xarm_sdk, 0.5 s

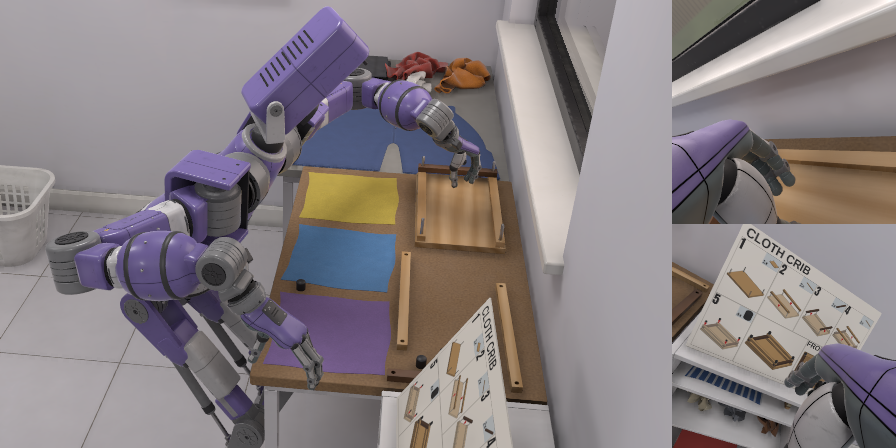R 336 -466 203, 0 0 -100, 100 0 0, 96, tips 15 -12 123, 21 106 124, 4 106 125, -13 107 122. L 456 437 127, 0 0 -100, -56 -83 0, 34, tips 15 -22 125, 24 -71 126, 7 -71 126, -10 -40 66. Base. Camera 766 -1519 1209, -26 80 -53, 94 33 3
right.set_servo_cartesian([336.3, -465.8, 203.0, -180.0, 0.1, 90.1])
right.set_gripper_position(850)
right.move_thumb(15.0, -12.0, 123.1)
right.move_index(21.1, 105.7, 124.2)
right.move_middle(4.0, 106.3, 125.3)
right.move_ring(-12.5, 106.7, 121.6)
left.set_servo_cartesian([455.8, 436.6, 127.0, -179.8, -0.1, -34.3])
left.set_gripper_position(302)
left.move_thumb(15.0, -22.0, 125.1)
left.move_index(24.1, -71.3, 125.9)
left.move_middle(6.7, -70.9, 125.5)
left.move_ring(-10.1, -40.3, 65.8)
base.move(0.0, 0.0, 0.0)

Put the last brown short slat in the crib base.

left.set_servo_cartesian([476.3, 345.8, 129.9, -180.2, 0.0, -56.3])
left.set_gripper_position(299)
left.move_thumb(15.2, -21.5, 125.1)
left.move_index(24.1, -71.1, 125.9)
left.move_ring(-10.1, -40.3, 65.9)
